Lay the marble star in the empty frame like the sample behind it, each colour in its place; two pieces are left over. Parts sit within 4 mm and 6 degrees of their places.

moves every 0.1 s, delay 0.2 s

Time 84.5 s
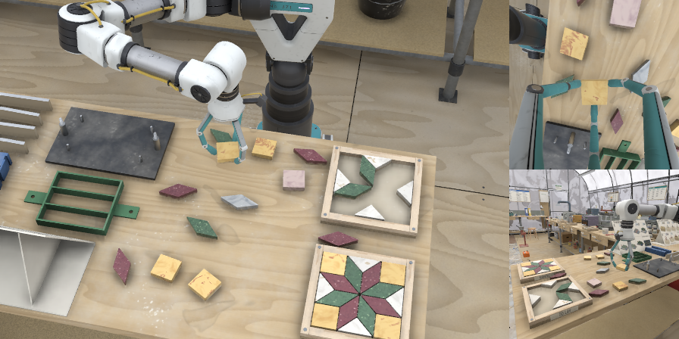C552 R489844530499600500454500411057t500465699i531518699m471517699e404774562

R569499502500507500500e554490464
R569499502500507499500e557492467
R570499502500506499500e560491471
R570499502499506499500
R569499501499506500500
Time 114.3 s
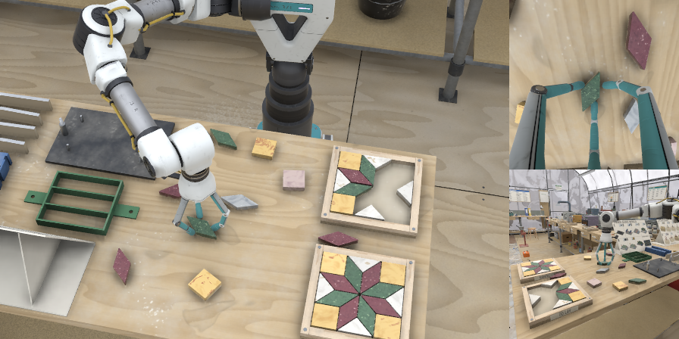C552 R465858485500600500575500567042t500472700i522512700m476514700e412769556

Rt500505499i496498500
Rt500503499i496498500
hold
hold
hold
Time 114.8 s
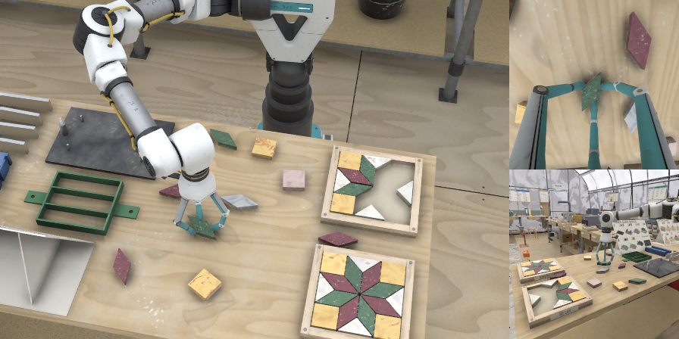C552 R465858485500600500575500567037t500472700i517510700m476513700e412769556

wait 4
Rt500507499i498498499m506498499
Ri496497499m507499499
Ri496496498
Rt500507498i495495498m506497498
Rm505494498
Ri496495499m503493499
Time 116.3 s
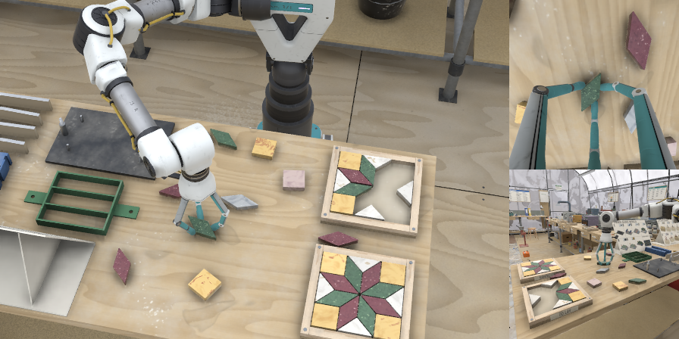C552 R465858485500600500575500567035t500473700i516510700m478514700e412769556

R510469502500502500500
R521466504500505500500
R538471507500508500500
R553478509500510501500e529483487
R563486511500510501500e535486483
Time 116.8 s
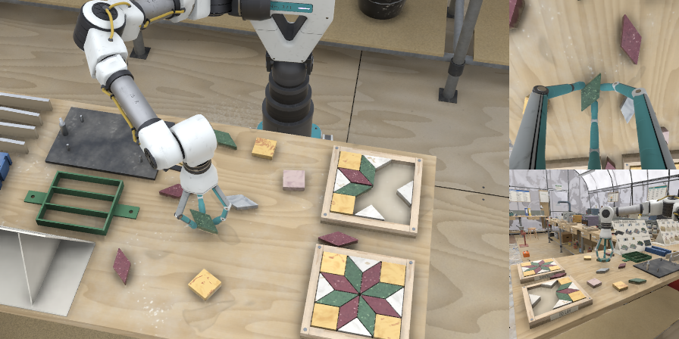C552 R468849486500600500577500564035t500473700i516510700m477514700e415765556

R567491511500511500500e539487482
R568495511500511500500
R568498511500511500500
R568498511500511500500
R568499511500511499500
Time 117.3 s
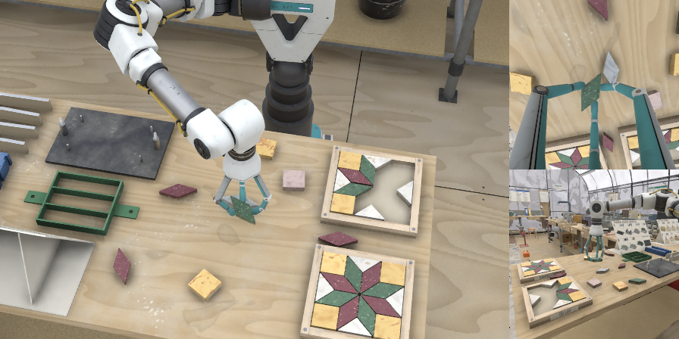C552 R498844489499600500587500550035t500473700i516510700m477514700e432758548

R568499511499511499500
R567499512499511499500
R567499512500511500500
R567498512500511500500
R568499511500511500500
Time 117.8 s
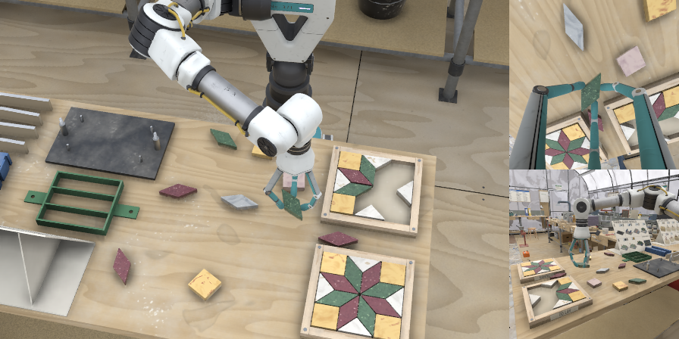C552 R526844493500600500594500535035t500473700i516510700m477514700e453757541

R568499511499511499500
R568500512499511499500
R566501511499511499500
R562504511500511500500
R554506509500510500500
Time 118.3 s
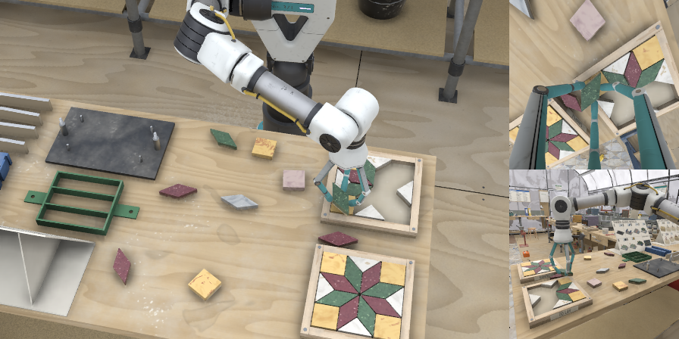C552 R553844496500600500598500521035t500473700i516510700m477514700e478759538

R540510507500509500500
R525511505499507499500
R512509503499505499500
hold
hold
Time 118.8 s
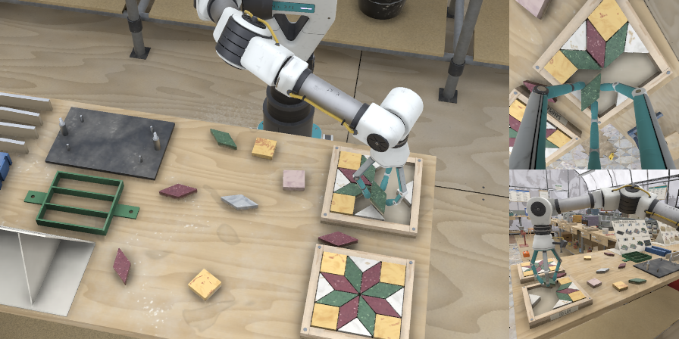C552 R571848498500600500600500507035t500473700i516510700m477514700e492763539

R500499501
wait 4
R499498501
hold
hold
hold
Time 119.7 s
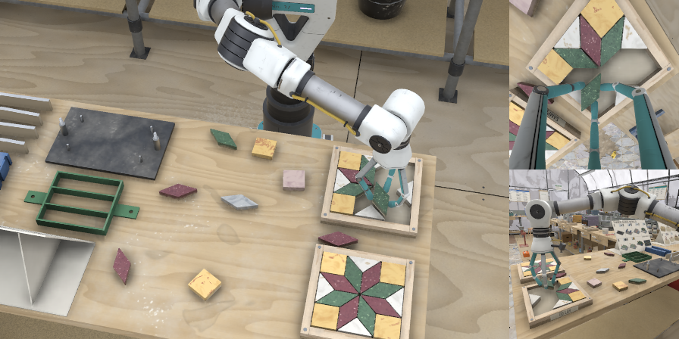C552 R572849498500600500600500506035t500473700i516510700m477514700e492763539

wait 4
R501499502500498501500e504500501
R501500502500496501500e505501501
R502500502500495500500
R501501502500496500500
R501501501
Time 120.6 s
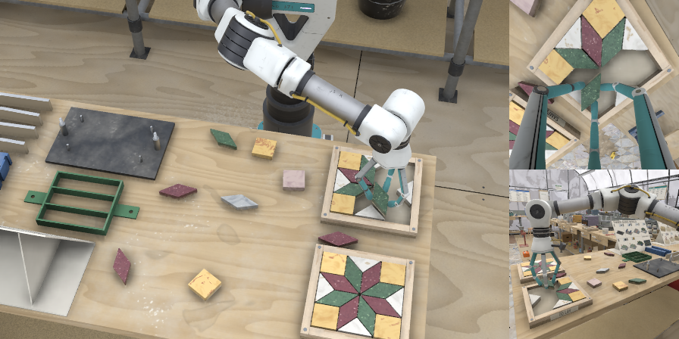C552 R572849498500600500600500509035t500473700i516510700m477514700e493763539

R500502501
R501504501
R500505501
R500506501
R500505502
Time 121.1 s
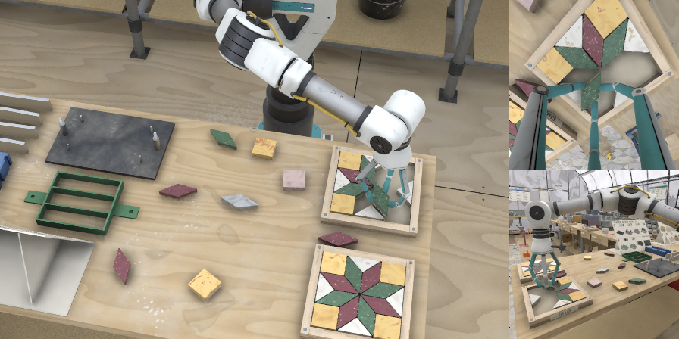C552 R572851498500600500599500511035t500473700i516510700m477514700e493763539

R500506501
R500506501
R500506501
R500505502
R501504502
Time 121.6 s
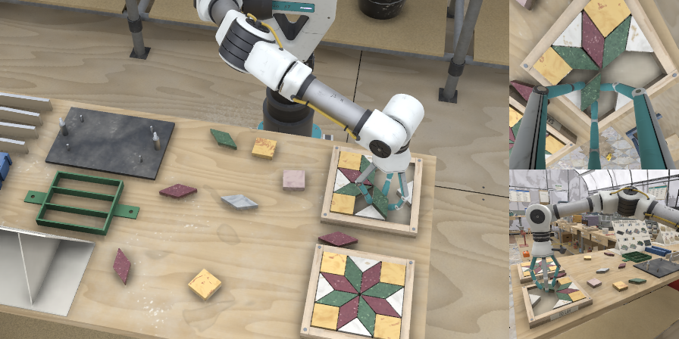C552 R572854498500600500599500511035t500473700i516510700m477514700e493765538

hold
R501500501
hold
hold
R500499501
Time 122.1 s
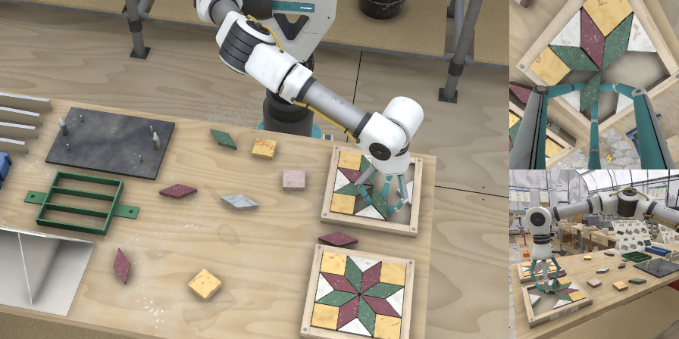C552 R572855499500600500599500511035t500473700i516510700m477514700e493765538

Rt500502500i497497499m503496499
Rt500501500i499499500m501499500
Rt500499500i501500500m499500500
Ri501501500m499501500
Rt500499500i502501500m498501500
Rt500498500i503501500m498501500
Rt500495500i507503500m495502500
Rt500493499i512507499m494503499
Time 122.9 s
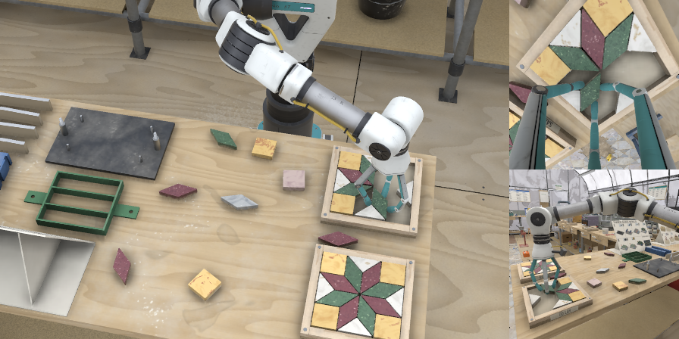C552 R572855499500600500599500511039t500471700i517511700m476515700e493765538

Rt500496499m496502499
Rt500499500
Rt500501500i502501500
hold
R500498501
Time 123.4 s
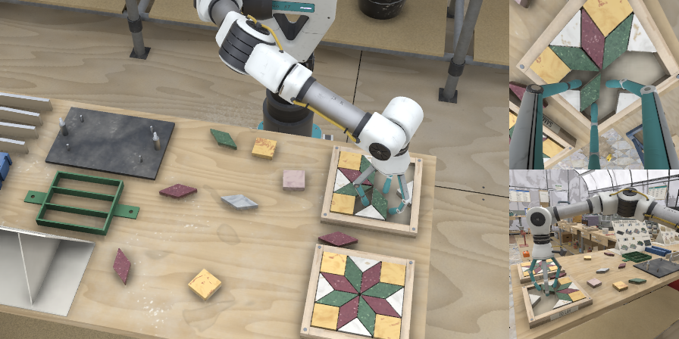C552 R572855499500600500599500511056t500465700i530518699m470518699e493765538

R499490500
R496481499500501500500
R484475496500503500500
R469476492500505500500
R454481487500508500500
R443486484500509500500
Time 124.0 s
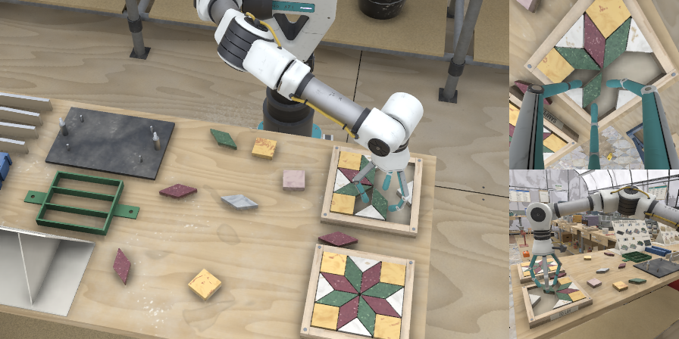C552 R567848497500600500600500508056t500465700i530518699m470518699e489761538

R438491483500510500500
R435494482500511500500
R435497482500511500500
R435498482500511501500
R436499482500510501500
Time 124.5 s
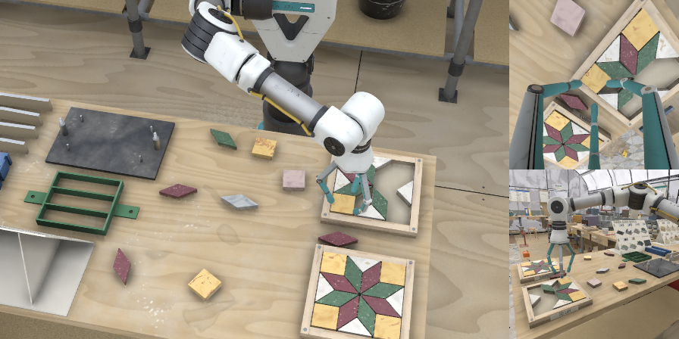C552 R541845490500600500600500493056t500465700i530517699m470518699e467757539

R436499482500511501500
R436499482501511500500e458502507
R436499482501511500500e460503508
R436499482500510501500e464502509
R437499481500510501500
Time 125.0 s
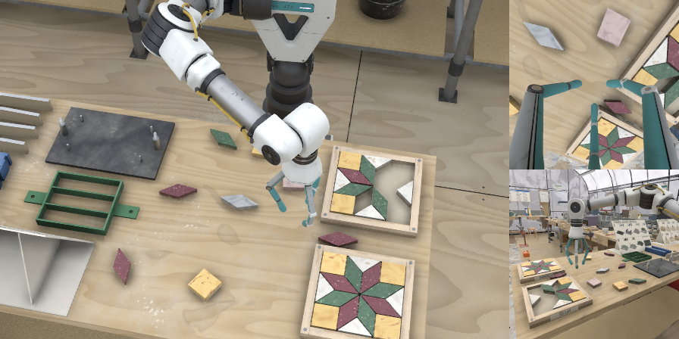C552 R516845484500600500598500479056t500465700i530517699m470518699e447756543

R437499481500511501500
R436499481500511500500
R436499482500511500500
R436499482499511501500
R436499482500511501500
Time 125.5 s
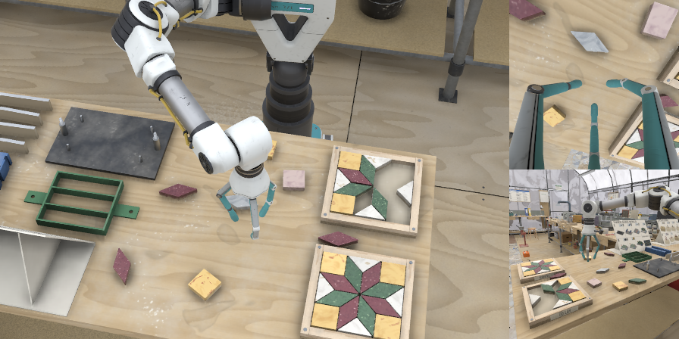C552 R488845476501600500593500464056t500465700i530517699m470518699e433759547

R436499482500511501500e475518505
R436498482500510500500
R436499482500510501500
R436499482500511501500
R437500482500511501500
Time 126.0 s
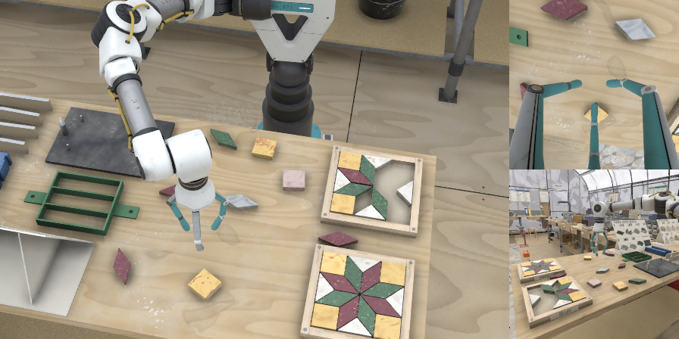C552 R459845469501600500586500450056t500465700i530517699m470518699e422764551

R436501481499511501500
R437503482499510501500e495525494
R442507484499511501500
R451511487500511501500
R466514491500509501500
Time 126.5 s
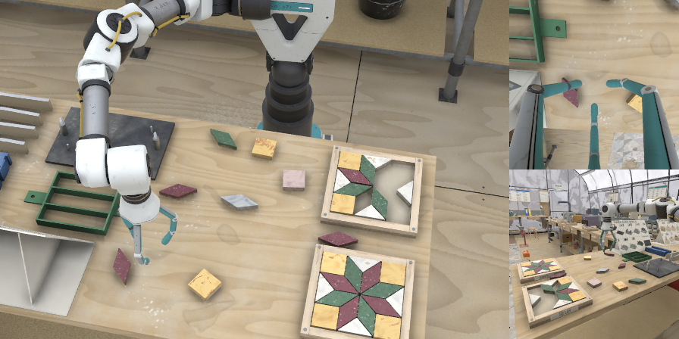C552 R429846460500600500576500435056t500465700i530517699m470518699e419772550

R480515495500507501500
R491511498
R497505500499503500500
R501501501499501500500
hold
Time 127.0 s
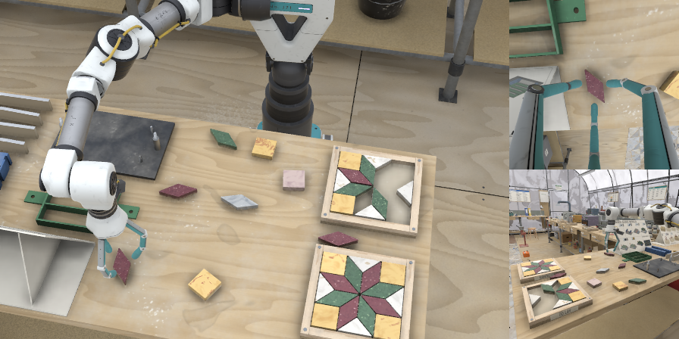C552 R419852458500600501570500428056t500465700i530517699m470518699e419778548

hold
hold
hold
R501498502
R502498502
hold
R502498502
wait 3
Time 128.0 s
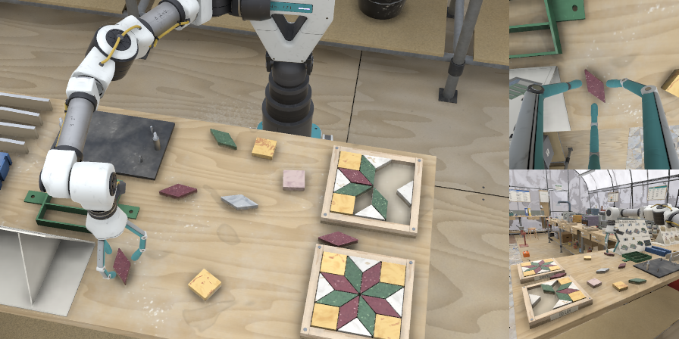C552 R419852458500600500569500428056t500465700i530517699m470518699e419777548

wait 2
R502506502
R502513502
R502516503
R502513502
R502506502
hold
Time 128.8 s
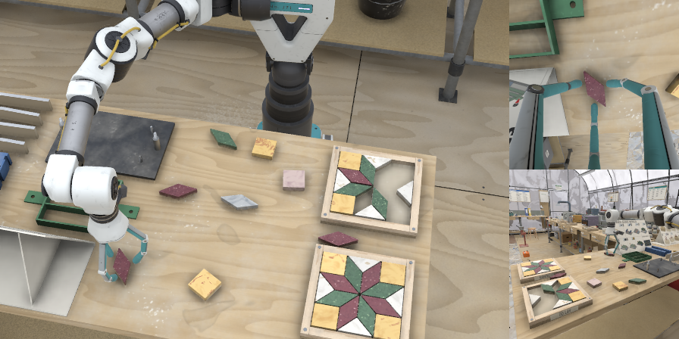C552 R419857458500600500569500428056t500465700i530517699m470518699e418779548

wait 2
Rt500506500i496497500m504497500
Rt500511500i491494500m509494500
Rt500504499i495497499m505497499
Rt500501500i499500500m501500500
Rt500503499i497498499m503499499
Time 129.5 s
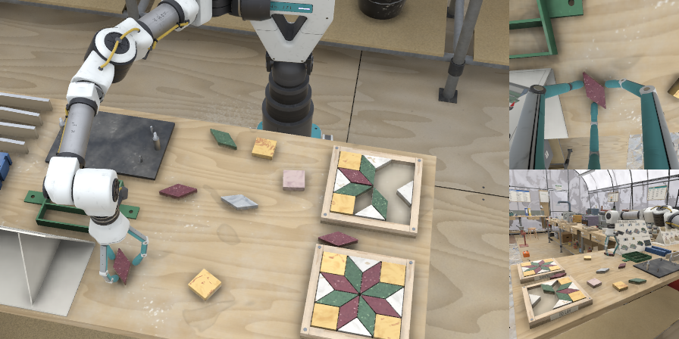C552 R420857458500600500569500428042t500473700i524514699m476514699e418780548

Rt500508499i491495498m509495498
Rt500510498i488493497m511493497
hold
Ri488493497m509497498
Rt500506499m510498498
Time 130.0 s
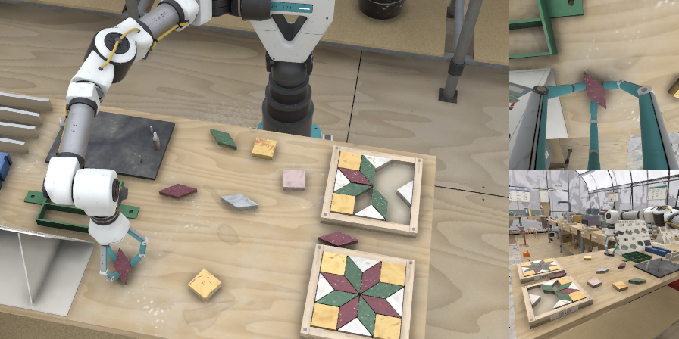C552 R420858458500600500569500428038t500476699i524514699m478511699e418780548

Rm510499498
Ri489493497
hold
hold
R501489501
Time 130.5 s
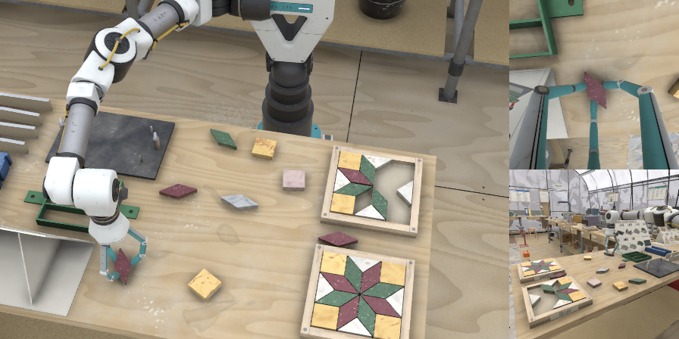C552 R420857458500600500569500428038t500477699i524514699m478512699e418780548

R502479502500499500500m510499498
R508471504500494500500
R517469507500489500500
R531474511500483501500
R543479514500479501500
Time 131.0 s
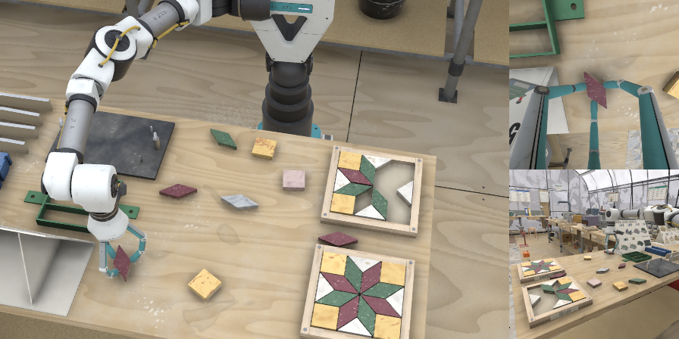C552 R421851458500600500572500431038t500477699i524514699m479513699e418776549

R551485517500477500500
R554489518500477500500
R554494519500477500500
R555496518500477499500t500504499i488494497m510500498
R555498518500476499500e508493497
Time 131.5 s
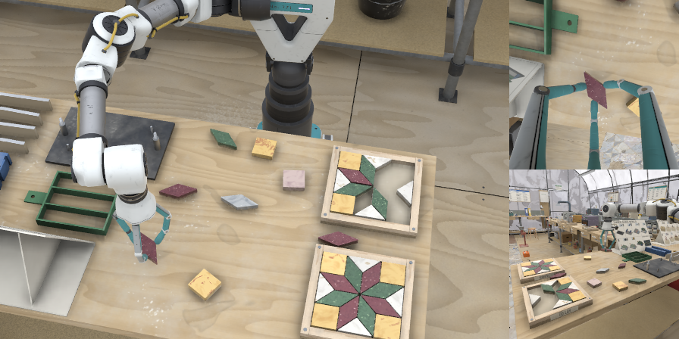C552 R439844464499600500590501456038t500477699i525514699m479513699e418769551

R555498518501476500500e512495495
R555498519501476500500e513496494
R555498519500477500500e513497493
R555498518500477499500e514498493
R555498519500477499500e516499491
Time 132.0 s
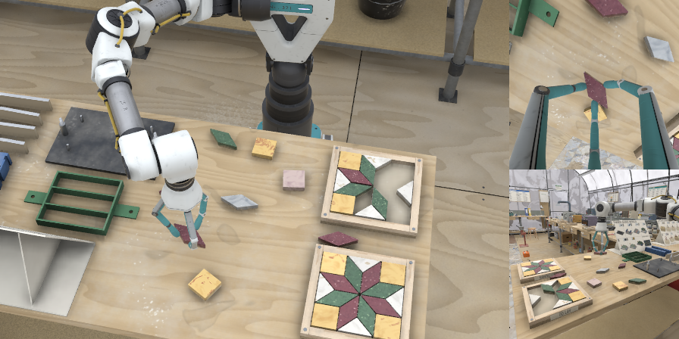C552 R465844471499600500600501493038t500477699i525514700m479513699e423766550

R554500519501476499500i487495496m509499498e518500490
R554499518500476500500
R554499518500476500500
R555498518500477500500
R555498518500477499500
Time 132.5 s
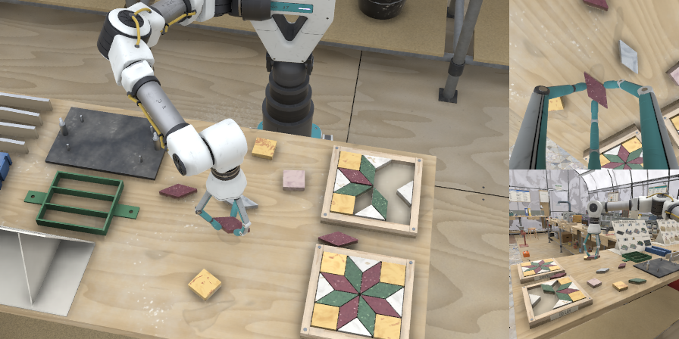C552 R486844477500600500597500525038t500477699i525514699m479513699e431764546

R555499518500477499500
R555499518500476499500
R555499518500476500500
R555498518500477500500
R555498518500477500500
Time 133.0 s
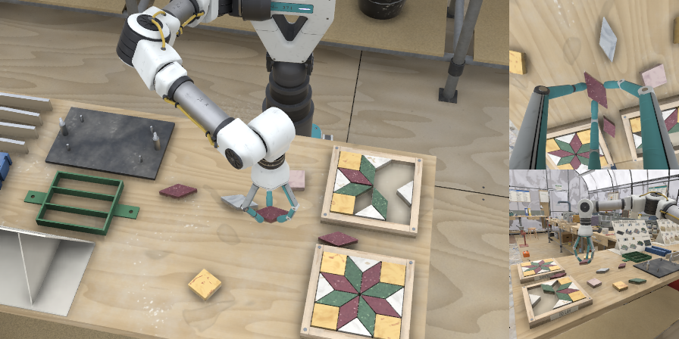C552 R509844483500600500583500556038t500477699i525514699m479513699e443764541

R554498518500477500500
R554499518500476500500
R554499518499476500500
R555500519499476499500
R555500518500477499500e541504496
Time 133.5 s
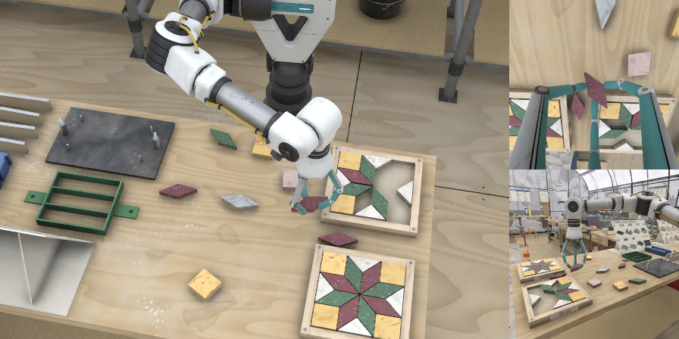C552 R535844491500600500555500583038t500477699i525514699m479513699e459765536

R554501518500477500500
R550503517500477500500t501503499i486495496m509498498
R544506515499477500500
R531509511500480499500
R520510507500483499500
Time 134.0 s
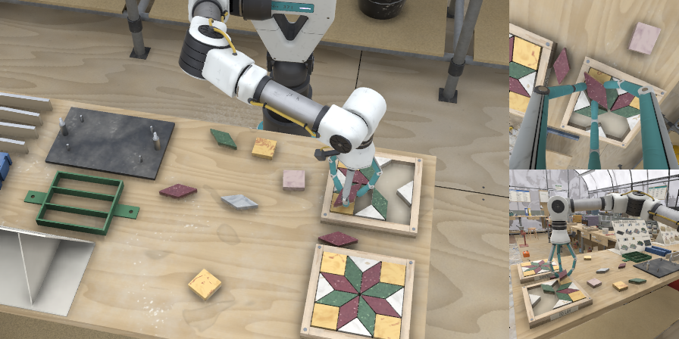C552 R557845497500600500523500597038t500477699i524515699m479513699e476767535

R509507504i487494497
R504503502499495500500
hold
hold
hold
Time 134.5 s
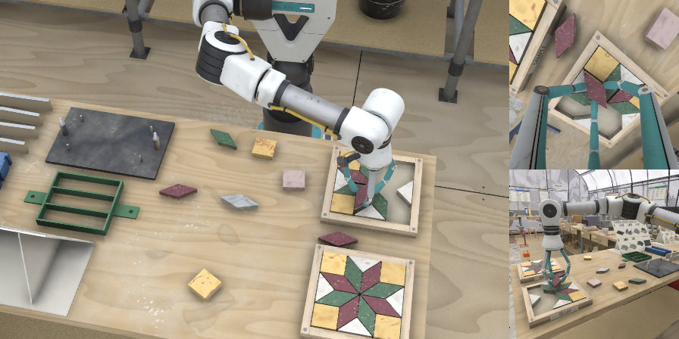C552 R562848498500600500508500600038t500477699i524515699m478513699e480769534

hold
hold
R500499501
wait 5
R501499500
R501500498500499501500
hold
R501500499
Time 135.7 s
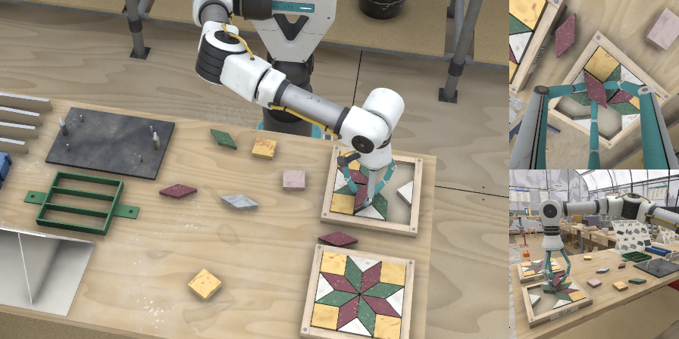C552 R562849498500600499508500600038t500477699i524515699m478513699e480769534

R501501500
R501503501
R501505501m509499498
R501506501
hold
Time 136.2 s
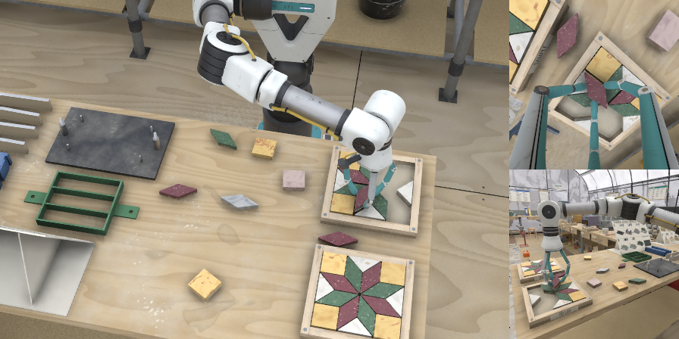C552 R562850497500600500507500600038t500477699i524515699m478513699e481770534

R501502501
hold
hold
hold
Rt500502500i490495498m507499499
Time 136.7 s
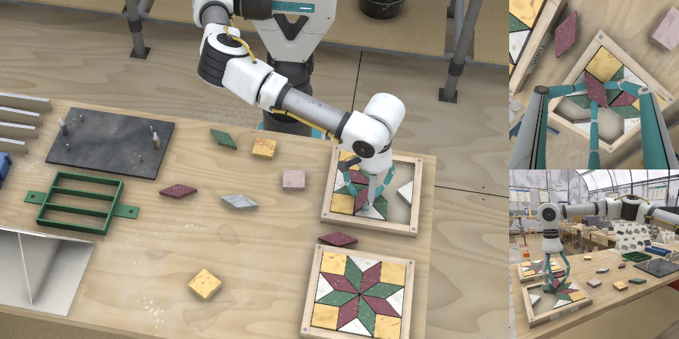C552 R562851497500600500507500600038t500477699i524515699m478513699e481771534

Rt500501500i497498500m502500500
R500499501t500499500i501500500m499500500
Rt500499500i501501500m499501500
hold
Rt500498500
Rt500497500i499499500m499500500
Rt500497500
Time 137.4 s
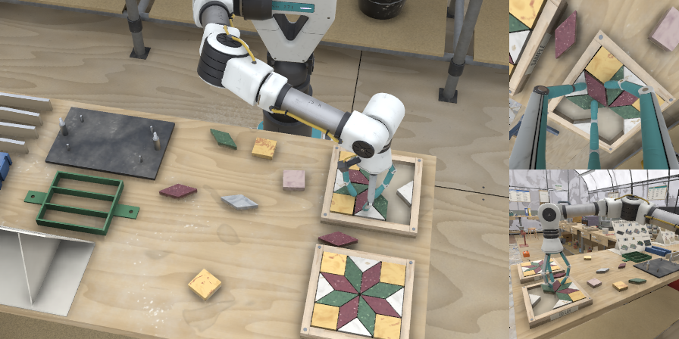C552 R562851498500600500507500600041t500476699i526516700m477514699e481771534

hold
Rt500499501
Ri500499500
Rm499500500
hold
R500495500500502500500t500494500i504503500m495503500
R498488499500506500500t500489500i509505500m490506500
R490482495500511500500t500485500i513508500m487508500
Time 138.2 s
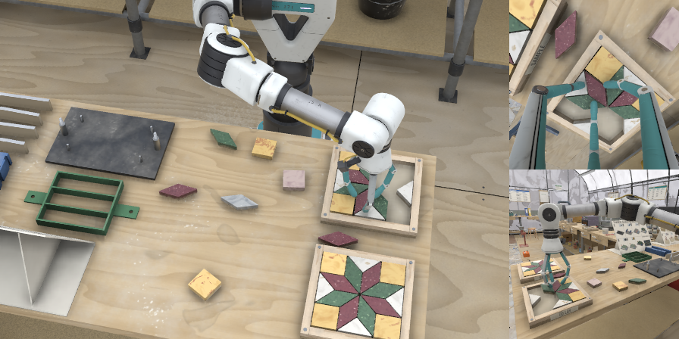C552 R562851497500600500508500600045t500471700i525514700m475514699e481771534

R478483488500514500500
R464487480500516500500
R453491474500517500500
R447494470500517500500
R445496469500517500500
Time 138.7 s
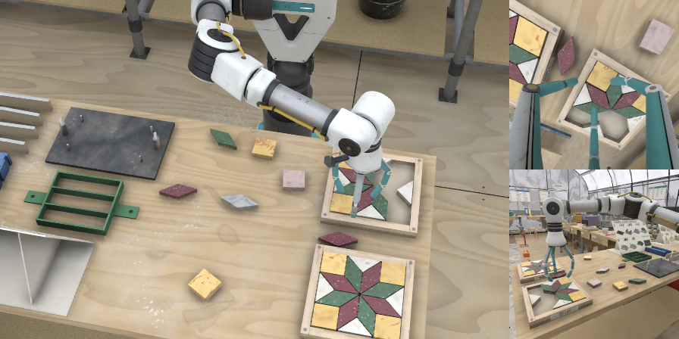C552 R551845491500600500527500596075t500456700i538522700m462522699e472768535

R444498469500517500500
R444498469500518500500
R445498468500518500500
R445499468500518500500
R445500469500517501500
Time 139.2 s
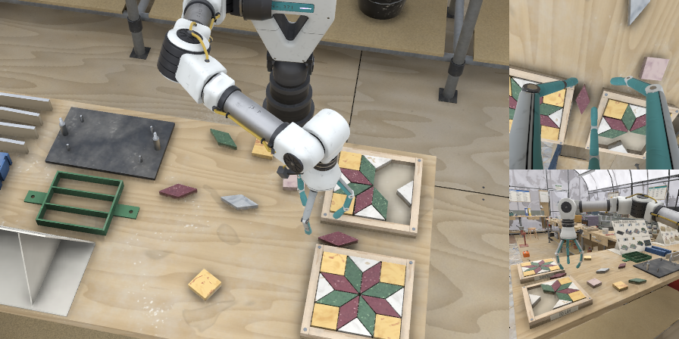C552 R526844478501600500551500586075t500456700i538522700m462522699e457769536

R445499469500517501500
R445499469500517501500
R445499468500517500500
R445500468500517500500
R444499469500517500500
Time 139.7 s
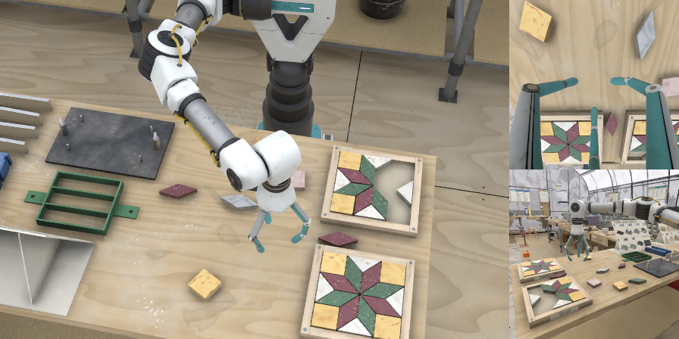C552 R500845464501600500573499568075t500456700i538522700m462522699e448771537

R445500469499518501500
R445502469499518501500
R448506471499517501500
R453509474500517501500
R464513480500516501500
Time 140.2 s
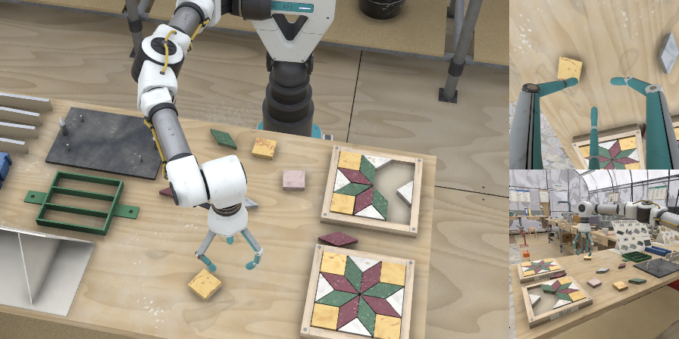C552 R477846452501600500587499549075t500456700i538522700m462522699e445776536

R477516487499514501500
R488514494499510501500
hold
hold
R501500501
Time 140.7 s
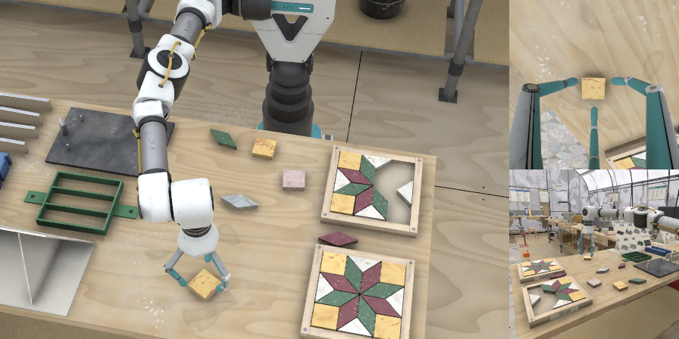C552 R467852446500600500595500532075t500456700i538522700m462522699e448782534

hold
hold
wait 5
R502498503
hold
hold
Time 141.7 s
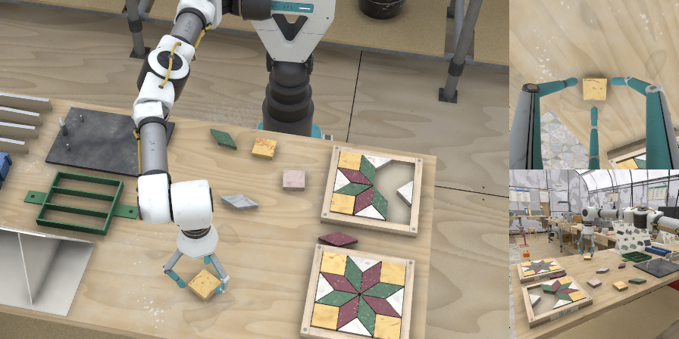C552 R467852446500600500595500532075t500456700i538522700m462522699e448782534

hold
R501506502
R502513502500501500500
R502516503
R502513502
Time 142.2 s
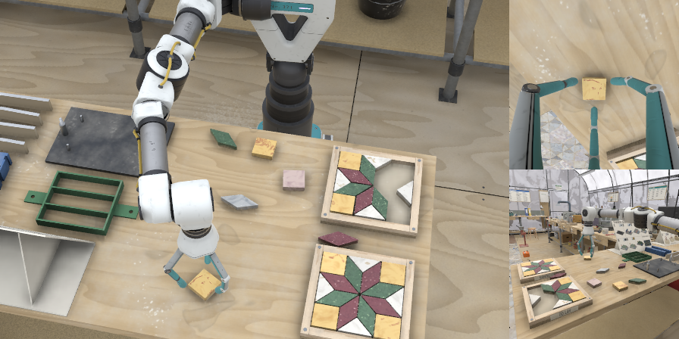C552 R467855446500600500595500532075t500456700i538522700m462522699e447783534

R501506502
hold
hold
R501499502
hold
hold
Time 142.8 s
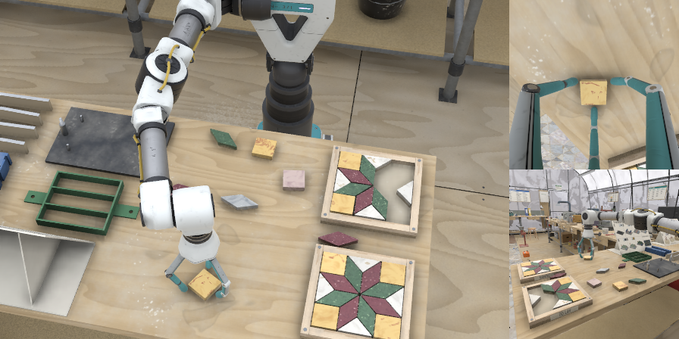C552 R467857446500600500595500531075t500456700i538522700m462522699e446784534

Rt500506500i495497500m504497500
Rt500511500i490494500m509494500
Rt500512500i490494500m510494500
Rt500501499i499499499m501500500
Rt500503498i496497498m503499499
Rt500507498i491493497m507496498
Ri491494498m508495498
Rt500509499i490493499m509495499
